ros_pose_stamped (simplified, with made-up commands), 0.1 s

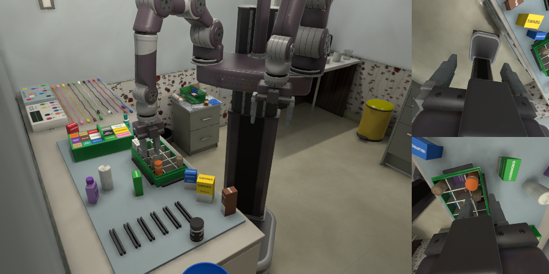R 389 -294 136, 1 0 -100, 75 -66 0, 36. L 335 100 299, 0 0 -100, 0 -100 0, 94. Base. Camera 1185 134 718, -83 -24 -50, -28 96 2
right_pose: {position: {x: 0.3893, y: -0.2939, z: 0.1357}, orientation: {x: -0.912, y: -0.411, z: -0.005, w: 0.000}}
right_gripper: {position: 0.0358}
left_pose: {position: {x: 0.3352, y: 0.1003, z: 0.2986}, orientation: {x: -1.000, y: 0.000, z: 0.001, w: 0.001}}
left_gripper: {position: 0.0940}
base: {forward: 0.0000, left: 0.0000, turn_left: 0.000}

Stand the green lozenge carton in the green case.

right_pose: {position: {x: 0.4309, y: -0.3025, z: 0.1394}, orientation: {x: -0.932, y: -0.362, z: 0.000, w: 0.000}}
left_pose: {position: {x: 0.3357, y: 0.1001, z: 0.2987}, orientation: {x: -1.000, y: 0.000, z: 0.002, w: 0.000}}
base: {forward: 0.0001, left: 0.0001, turn_left: 0.000}
